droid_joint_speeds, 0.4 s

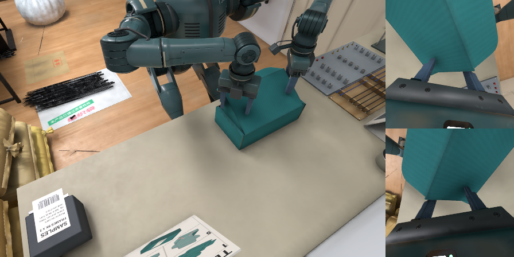R joints 110 29 -100 97 -73 88 -64, 453 -94 130, 1 1 -100, 76 65 1, 69. L joints 119 34 -111 101 -68 81 -69, 452 133 130, 1 -1 -100, -76 64 -1, 69. Torso joints 194. Base. Camera 819 -449 666, -53 29 -80, 50 87 -1

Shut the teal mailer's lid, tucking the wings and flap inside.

[0.02, -0.03, 0.06, -0.18, 0.04, 0.10, -0.30, 0.34, 0.00, -0.02, 0.07, -0.18, 0.04, 0.12, -0.31, 0.33, 0.000, 0.000, 0.000, 0.000]
